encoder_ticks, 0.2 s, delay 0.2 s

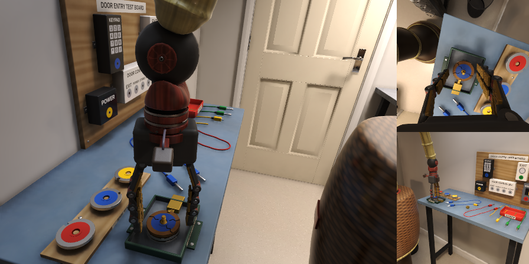R joints -20 17 41 103 0 18 80, 456 157 42, 0 0 -100, 87 50 0, 76. Torso joints 323. Camera 286 455 372, 33 -84 -43, -91 -40 7
1819,2246,2512,3224,2050,2254,2960,76,323

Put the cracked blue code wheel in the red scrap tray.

1819,2248,2511,3222,2048,2256,2961,33,323
